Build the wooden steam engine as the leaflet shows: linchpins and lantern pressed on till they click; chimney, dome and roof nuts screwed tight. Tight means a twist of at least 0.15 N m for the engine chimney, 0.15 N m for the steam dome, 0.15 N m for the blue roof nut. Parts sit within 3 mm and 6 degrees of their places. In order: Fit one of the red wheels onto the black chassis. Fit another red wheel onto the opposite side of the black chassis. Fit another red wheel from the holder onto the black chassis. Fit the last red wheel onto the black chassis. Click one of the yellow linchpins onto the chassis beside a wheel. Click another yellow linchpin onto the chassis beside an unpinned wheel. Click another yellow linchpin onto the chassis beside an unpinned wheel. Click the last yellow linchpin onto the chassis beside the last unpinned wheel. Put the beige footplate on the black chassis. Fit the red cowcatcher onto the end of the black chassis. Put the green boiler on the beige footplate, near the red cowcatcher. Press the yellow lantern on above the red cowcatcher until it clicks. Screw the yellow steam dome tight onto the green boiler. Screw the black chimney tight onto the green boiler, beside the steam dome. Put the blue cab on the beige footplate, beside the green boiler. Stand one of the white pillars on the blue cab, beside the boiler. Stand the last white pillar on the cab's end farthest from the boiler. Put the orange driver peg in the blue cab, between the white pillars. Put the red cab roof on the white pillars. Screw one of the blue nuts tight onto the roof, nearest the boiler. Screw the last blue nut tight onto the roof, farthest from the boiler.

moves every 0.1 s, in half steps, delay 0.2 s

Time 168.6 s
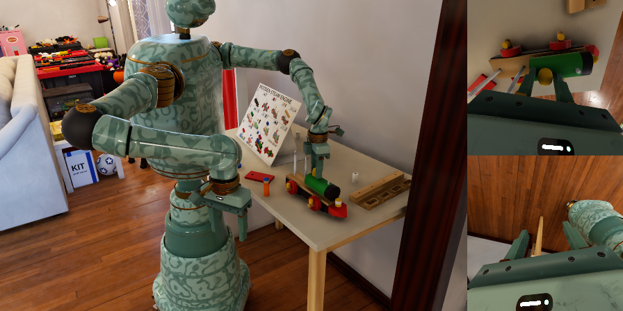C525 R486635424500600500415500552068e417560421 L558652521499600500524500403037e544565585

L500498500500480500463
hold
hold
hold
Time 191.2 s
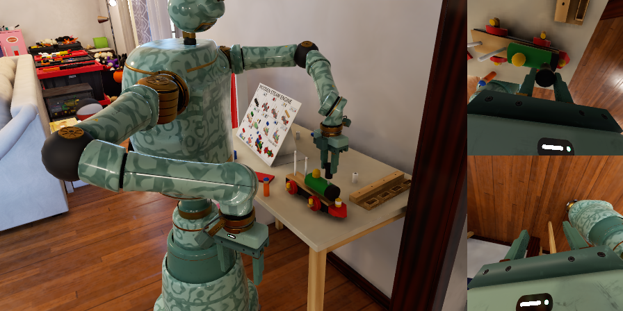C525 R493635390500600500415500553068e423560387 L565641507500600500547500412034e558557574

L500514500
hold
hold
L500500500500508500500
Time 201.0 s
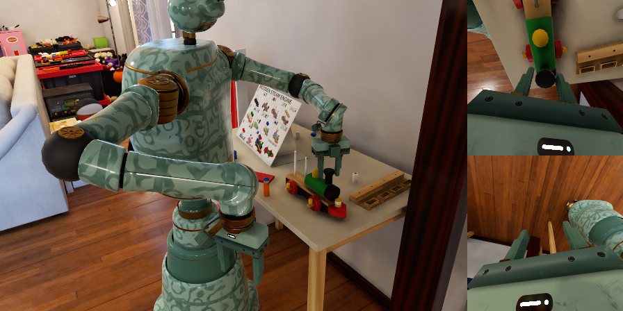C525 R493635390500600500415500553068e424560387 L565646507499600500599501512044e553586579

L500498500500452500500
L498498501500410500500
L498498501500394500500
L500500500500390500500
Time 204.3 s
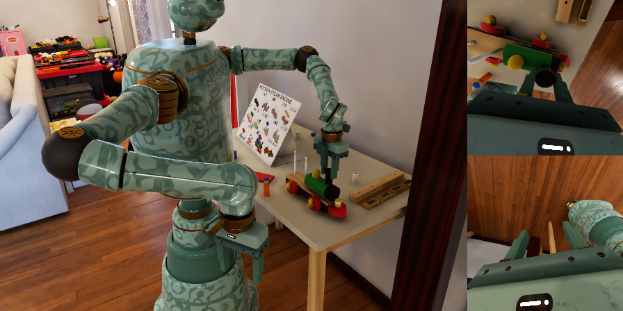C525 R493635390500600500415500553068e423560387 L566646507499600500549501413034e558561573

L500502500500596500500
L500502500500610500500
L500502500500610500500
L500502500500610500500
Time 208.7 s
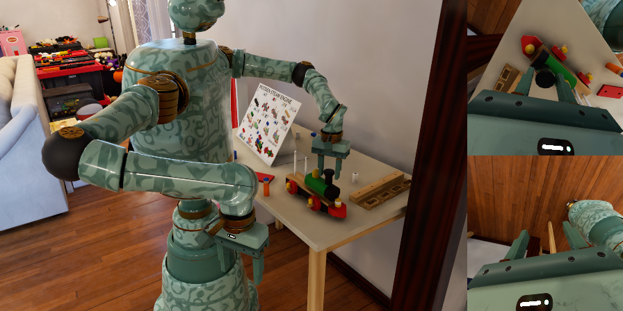C525 R494635390500600500415500553068e424560387 L566646507499600499411499546044e556575578

L498500501500392500500
L498498501500392500500
L498498501501392502500
L500498500501392502500
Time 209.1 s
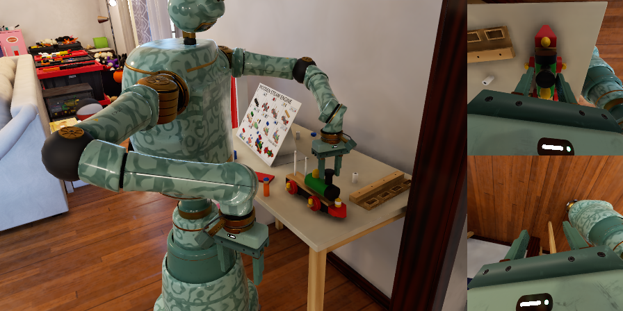C525 R493635390500600500415500553068e424560387 L566646507500600499406499465044e557572577

L500500500500398500500
L498498501500438500500
L499498503500480500460
L500498500500498500460
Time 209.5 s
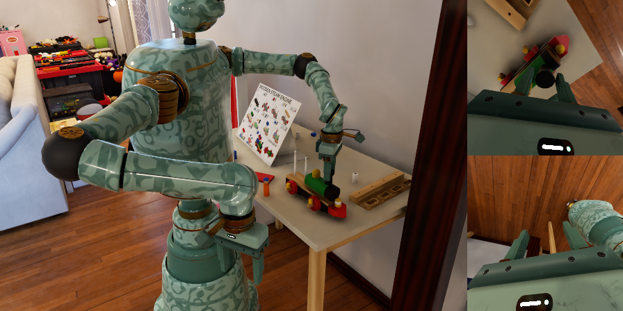C525 R493635390500600500415500553068e424560387 L566646507499600500456500410044e557568576

L500500500500500500490
L500500500500500500490
L501500502500500500490
hold
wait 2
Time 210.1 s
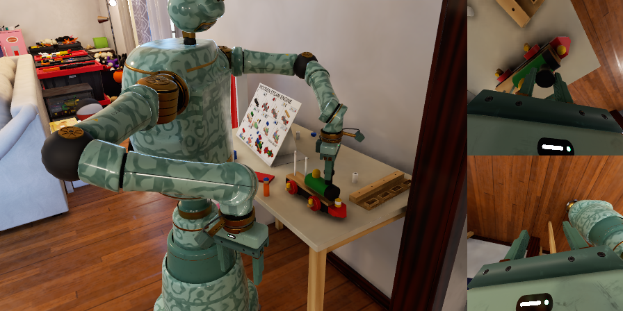C525 R493635390500600500415500553068e424560387 L566646507499600500460500408034e557567575

hold
L500500500499546498500
L500502500499590498500
L500502500500602500500
L500502500500602500500
L500502500500604500500
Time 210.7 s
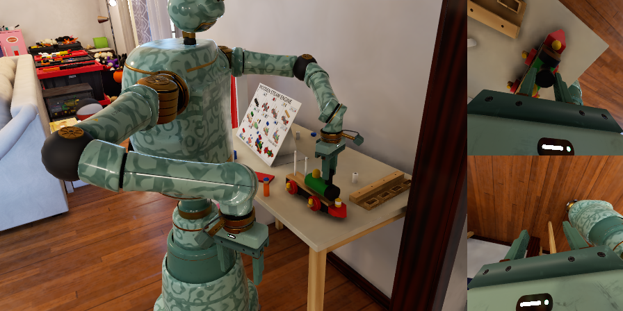C525 R493635390500600500415500553068e424560387 L566646507499600500425499434034e557569576

L500502500500604500500
L500502500500602500500
L500502500500602500500
L498502501500604500500
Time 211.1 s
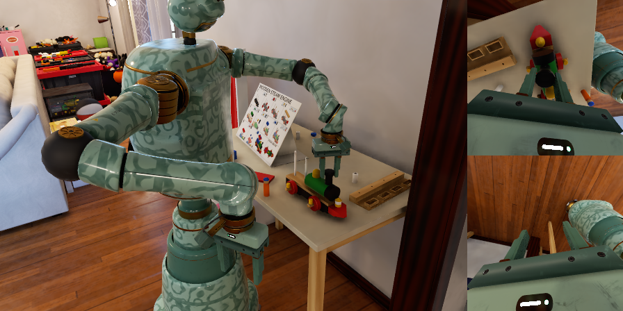C525 R493635390500600500415500553068e424560387 L566646507499600500400499507034e556573577

L498502501500604500500e498510501
L498502501500602500500
L498502501500602500500
L498502501500604500500
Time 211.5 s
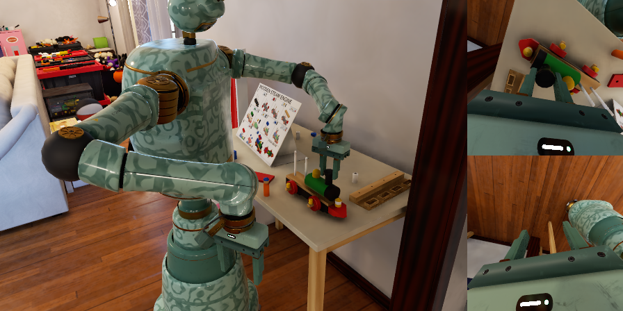C525 R493635390500600500415500553068e424560387 L566646507499600500436500576034e556576578

L498502501500602500500
L498502501500602500500
L498504501500600500500
L498512501500582500500
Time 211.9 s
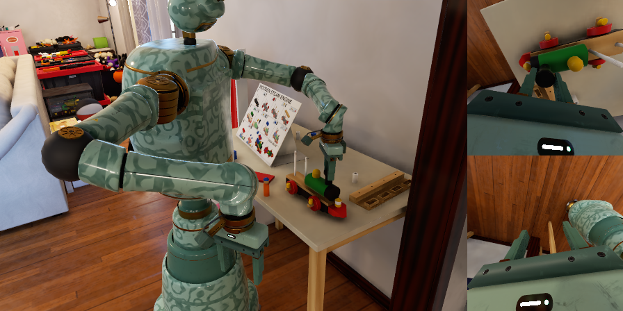C525 R493635390500600500415500553068e424560387 L566646507499600500509500600034e555580578

L498522501500560500500
L498522501500552500500
L497524504501550502500
L497522504501550502500
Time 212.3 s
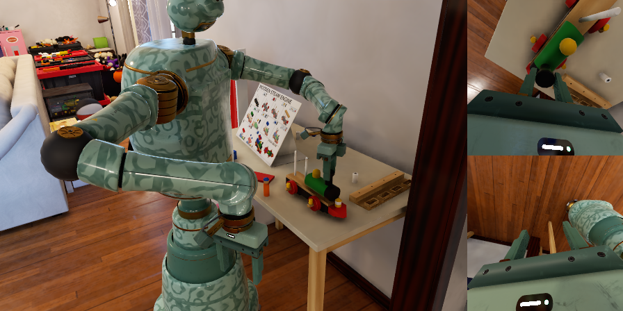C525 R493635390500600500415501553068e424560387 L566647507500600499562501579034e554583578

L497522504501546502500
L497522504503528501500
hold
hold
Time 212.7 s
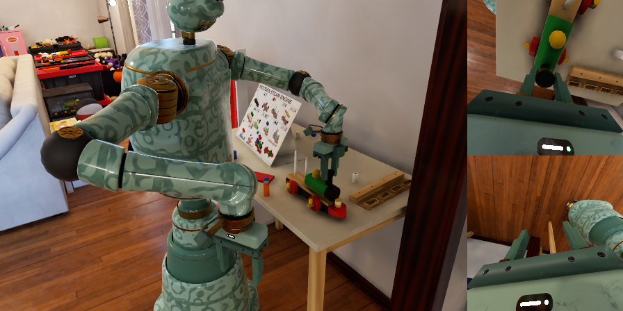C525 R493635390500600500415500553068e424560387 L566647507499600499585501553034e554584579

hold
hold
L497512504501502502512
L497502504
L498498501
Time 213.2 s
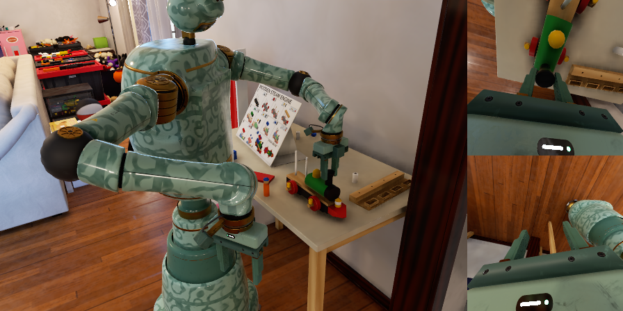C525 R493635390500600500415500553068e424560387 L566647507499600499586501552034e554584578

hold
hold
hold
hold
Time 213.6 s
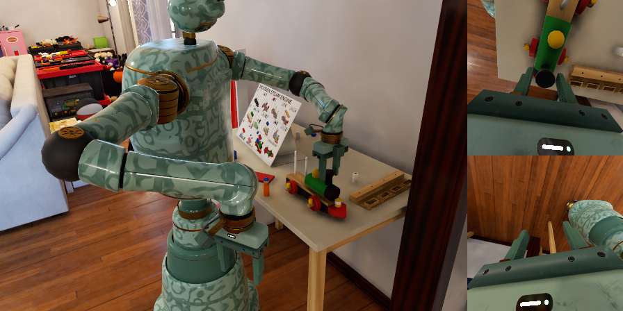C525 R493635390500600500415500553068e423560387 L565647507499600500586501551046e554584579

L500468500
L497438504500496500528
L494434517500486500500
L488442536500470500500
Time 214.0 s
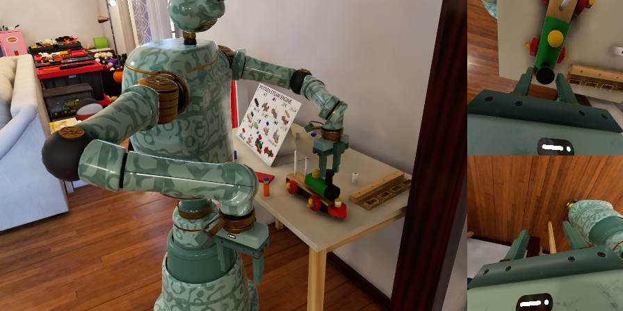C525 R494635390500600500415500553068e423560387 L566642507499600500586501551046e554583579

L480458566503446501500
L469474593504426503500
L459488607503412505500
L454498615501406506500
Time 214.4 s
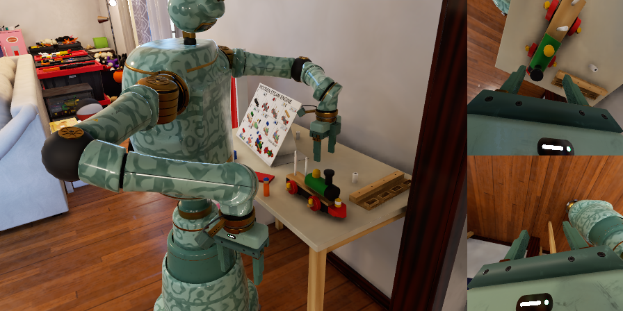C525 R494635390500600500415500553068e424560387 L562631518499600500566501575074e556573588

L449508618502404508500
L446516617501406511500
L442522614500410512500
L439528609500416512500
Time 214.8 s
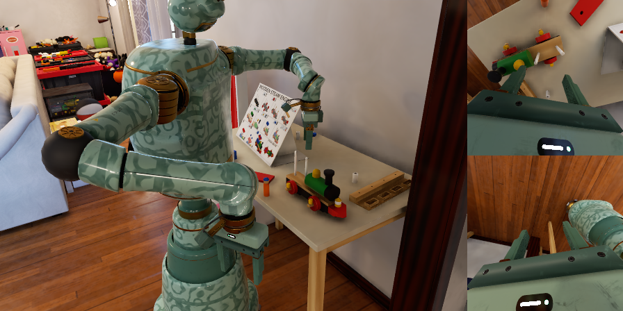C525 R493635390500600500415500553068e423560387 L552631543495600499501501600074e550568612

L435536605498422513500
L432542600493426513500
L432546597491432512500
L433548594490438510500
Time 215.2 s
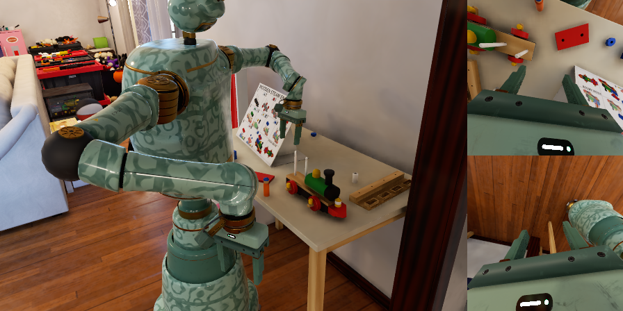C525 R493635390500600500415500553068e423560387 L539638566489599491442501581074e531567637

L432548592490442510500
L430546592490444508500
L426544589493444504500e380452523
L419540586498444501500e385456511
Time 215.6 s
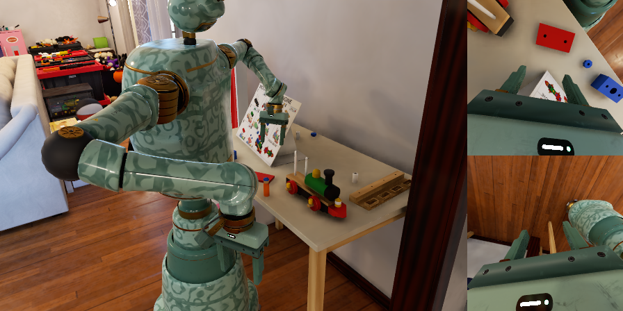C525 R493635390500600500415500553068e423560387 L524649587489597478411500545074e502561654

L413534582503442501500e393456500
L408528581507440501500e391462489
L402522575514438501500e379474480
L395518570520436503500e372484468
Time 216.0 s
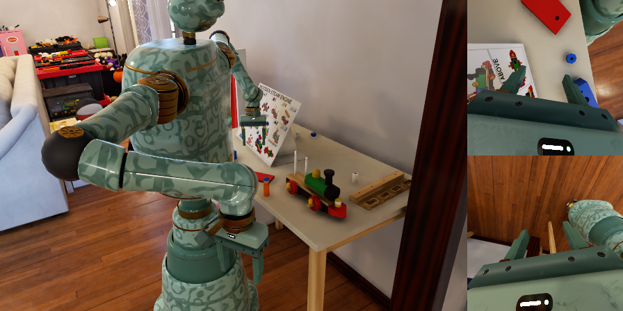C525 R493635390500600500415500553068e424560387 L506657606499597475400499502074e476551656

L391514563523436508500e390482463
L394512556522438511500e423480465
L424508540517456511500e461484478
L455502525511474508500e496486493
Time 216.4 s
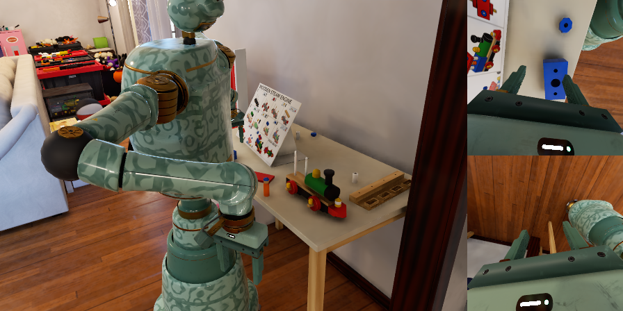C525 R493635390500600500415500553068e424560387 L482661621504599490411499454074e450546650

L469500522510482506500e559474520
L479500512506488503500e584478529
hold
hold
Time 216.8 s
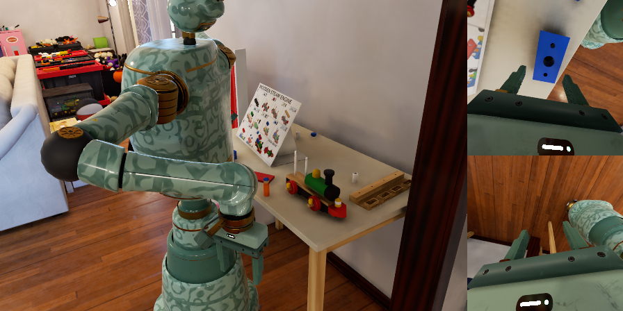C525 R493635390500600500415500553068e423560387 L472662627500600500423500437074e450541649

hold
L500500500
hold
hold
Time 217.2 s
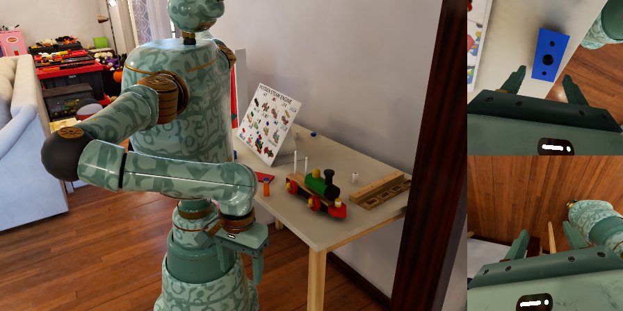C525 R493635390500600500415500553068e424560387 L471662627500600500424500436074e456540650

hold
L501514502501502502500e579510523
L503530501e624528534
L505534497e604540522
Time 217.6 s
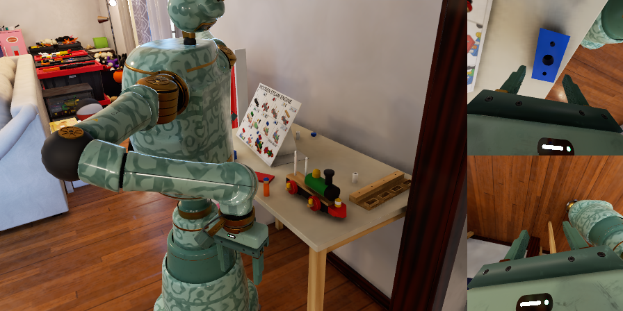C525 R493635390500600500415500553068e424560387 L471662627500600501424500436074e456540651

L502530499e578540512
L498528501e566538507
L498526501e555534504
L500518500500500500500e535524501
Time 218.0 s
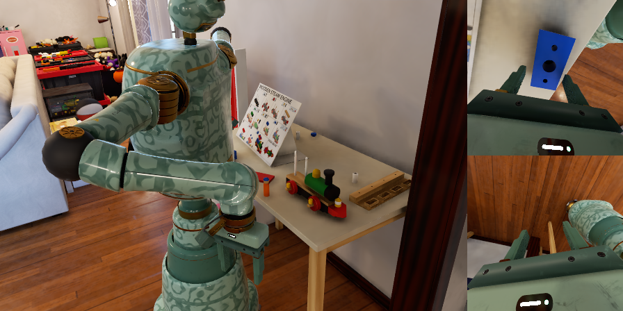C525 R493635390500600500415500553068e424560387 L472669627499600500423500436074e478547656

Le512508500
L500498500500500500500
L500498500
hold
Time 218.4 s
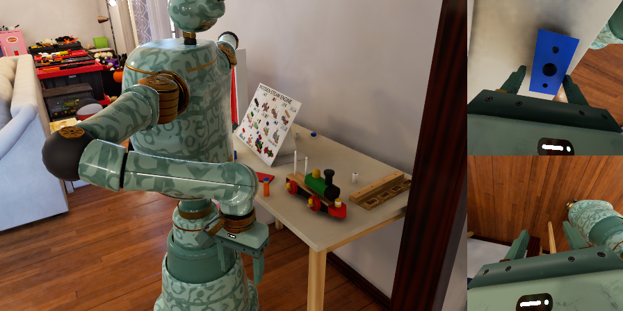C525 R494635390500600500415500553068e424560387 L472672627499600500423500436074e486553656

L500500500500500500460
L500500500500500500460
L498500501500500500460
L500500500500500500490
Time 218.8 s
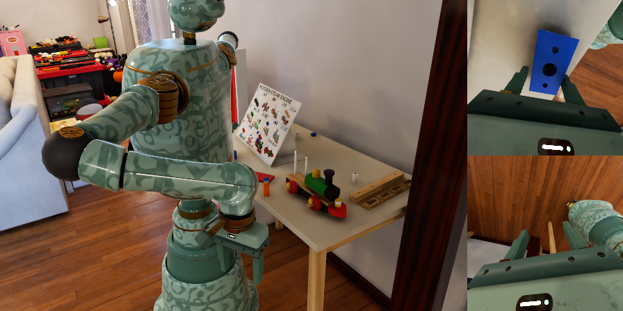C525 R493635390500600500415500553068e423560387 L472672627499600500423499436055e486552656

L500500500500500500490
L500500500500500500490
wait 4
L510484492497496499500e501486497
L524472482491490500500e503466496
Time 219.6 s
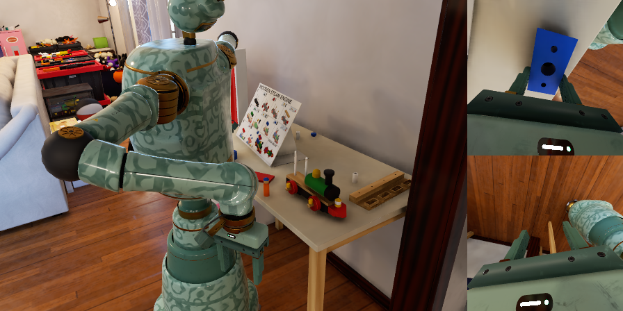C525 R493635390500600500415500553068e423560387 L472672627500600499423499436056e486552656

L549470464483480503500e512466493
L571474447478470501500e519474494
L582476434476468502500e524486494
L586480427477472504500e525498495
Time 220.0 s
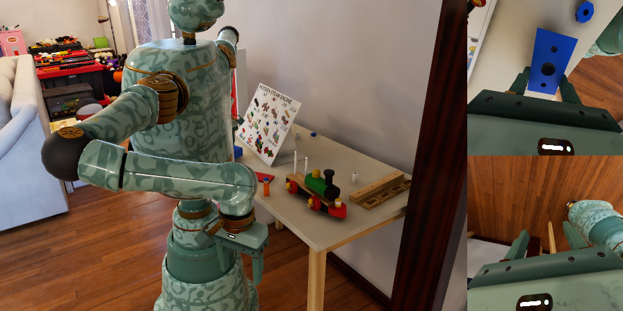C525 R493635390500600500415500553068e424560387 L480667621499600490431492428056e487547655

L579486420482480505500e537516496
L569490414487488510500e545532495
L559496408493496516500e544554496
L552498405498502517500
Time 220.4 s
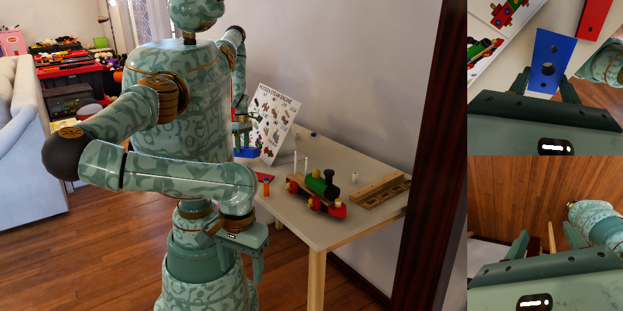C525 R493635390500600500415500553068e423560387 L497664604498597476446478418056e494547654

L557486413502508515500
L566468425507514512500
L572450444512520505500
L578438464515526498500
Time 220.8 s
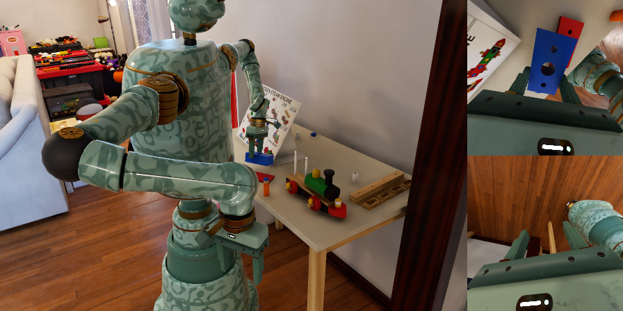C525 R493635390500600500415500553068e423561387 L510662584485596476447472420056e503561653

L580432476515528494500
L582430482514526492500
L583430484515526490500
L583430481515526490500e560518460
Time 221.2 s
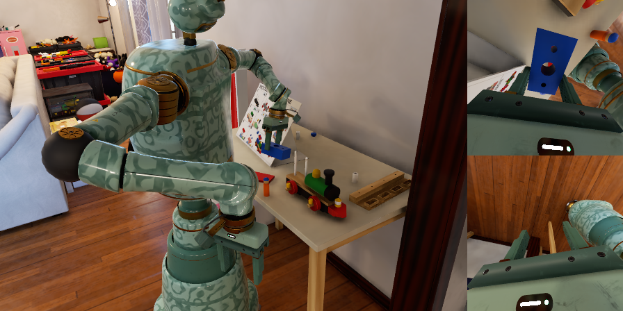C525 R493635390500600500415500553068e423560387 L528648576483598490431481430056e512572649

L581432473514526488500
L576438460511526487500
L559454445508522489500
L538472433504516491500
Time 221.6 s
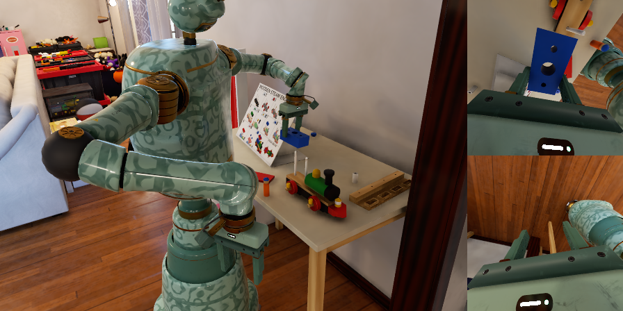C525 R494635390500600500415500553068e423560387 L546632571491600502417494445056e525576640

L517490427500510491500
L500504427496504493500
L488514429494500497500
L482520430492500498500
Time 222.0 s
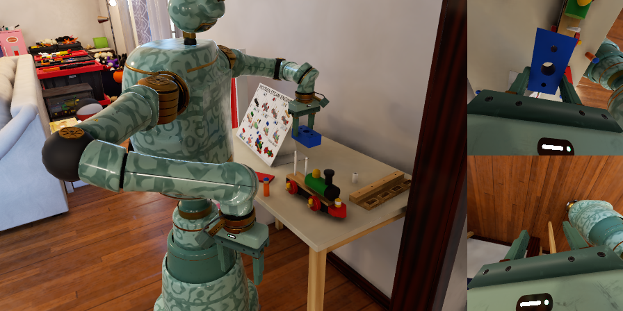C525 R494635390500600500415500553068e424560387 L553628556498600505411501454056e539579626

L481520442
L485514456495498498500
L492508477496498500500
hold
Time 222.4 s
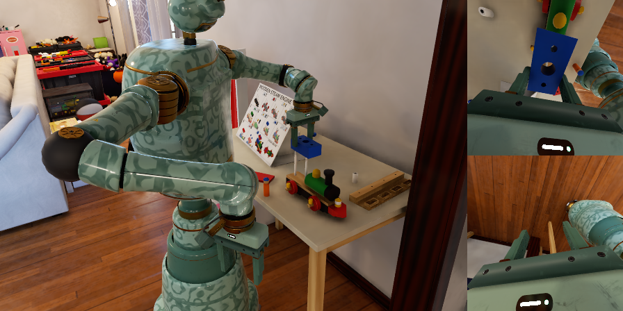C525 R493635390500600500415500553068e424560387 L549632542500600501411500454056e545584614

L498498501
L498498501
hold
hold
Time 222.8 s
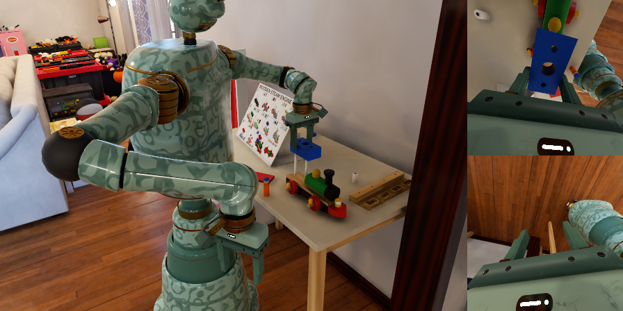C525 R493635390500600500415500553068e423560387 L549632540499600500411499454056e545586612

hold
L488498520
L481500536e478504535
L483506528
L492510511
L499514503
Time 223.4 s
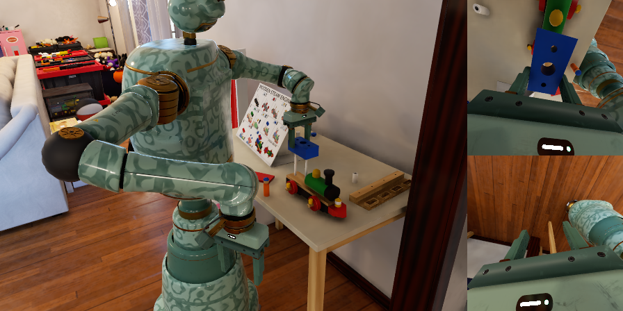C525 R494635390500600500415500553068e423560387 L547632544499600500411499454056e543586616

L500516500
L500510500
hold
hold
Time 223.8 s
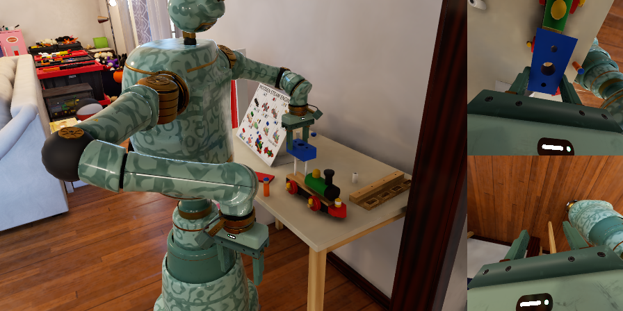C525 R494636390500600500415500553068e423560387 L546636545499600500411499454056e541588618

hold
L498524501
L498550501
L500562500
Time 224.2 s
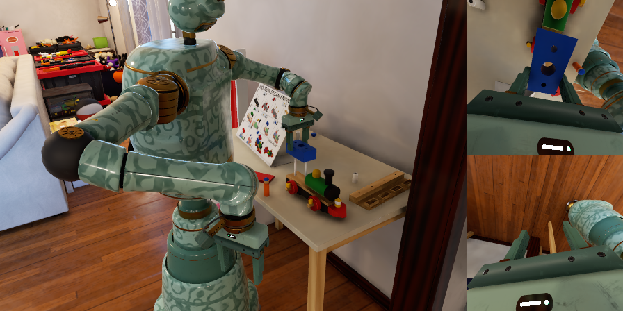C525 R493635390500600500415500553068e424560387 L546637545500600500411499454056e541588618

L500564500
L497564499
L497560499
L498546501
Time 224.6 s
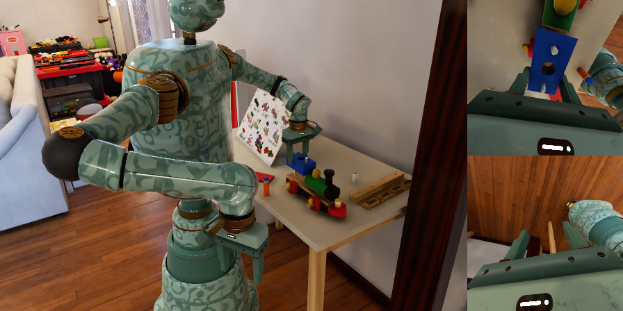C525 R493635390500600500415500553068e424560387 L546651545499600500412499453056e537596617

L500528500
hold
L500502500498500501512
L498500501
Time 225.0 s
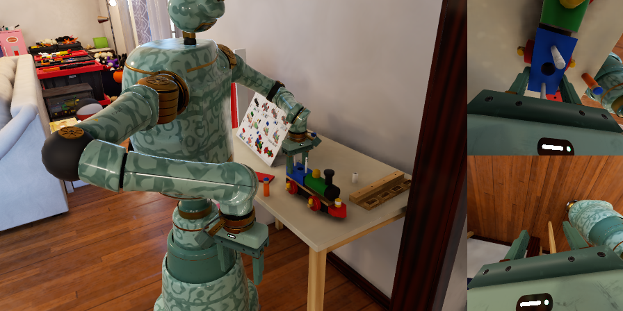C525 R493635390500600500415500553068e423560387 L546660545499600500412499453056e534601617

L498500501500500500500
hold
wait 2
L500470500
L502440499500500500470
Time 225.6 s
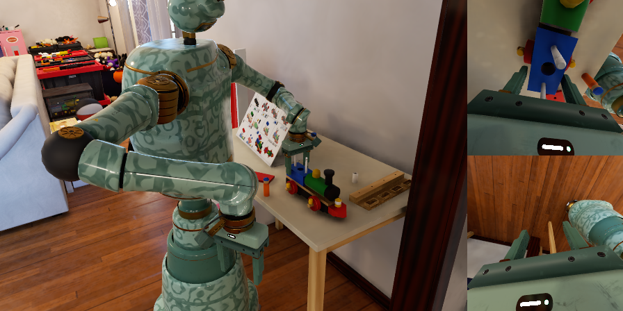C525 R493635390500600500415500553068e423560387 L546660545499600499411499453068e533601617

L512420498500492500500
L527414499500482500500e529456498
L542428506500472500500e523460501
L558452514500466500500e515466503
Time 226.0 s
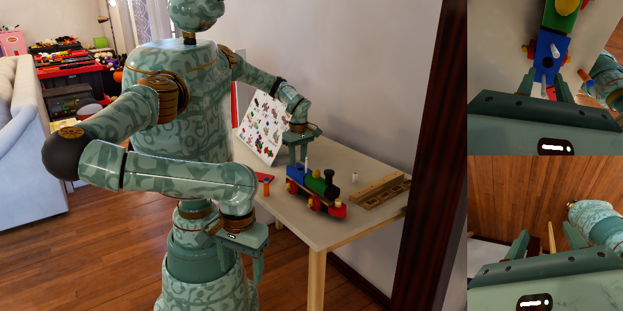C525 R493635390500600500415500553068e424560387 L547649545499600499413499451038e537595618

L571480518500462500500e508480502
L581506519500458500500
L593530515500452500500
L601546508500448500500
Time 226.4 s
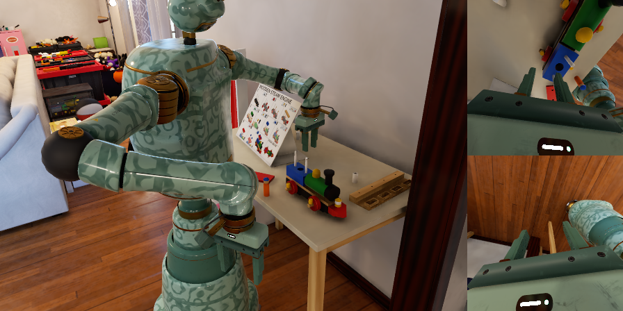C525 R493635390500600500415500553068e423560387 L559638547499600499427499432038e541588618

L600556504501448497500
L600562504501448497500
L597562501501450497500
L591560500501452497500
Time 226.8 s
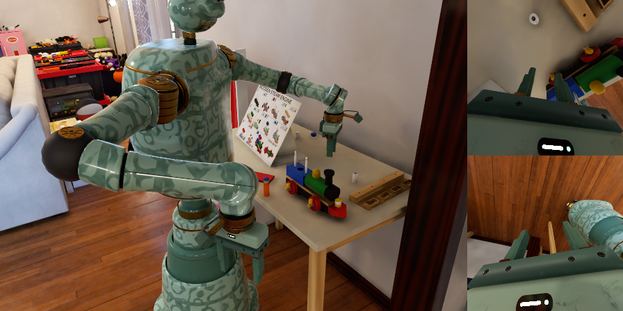C525 R493635390500600500415500553068e423560387 L581648549499600499458499409038e543591611

L571546500501462497500
L548532501500476496500
L523516501500488496500
hold
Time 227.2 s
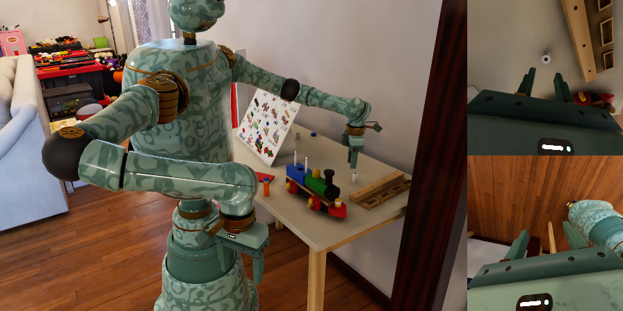C525 R494635390500600500415500553068e423560387 L599660549498600500492500400038e547595597

L500500500
hold
hold
hold
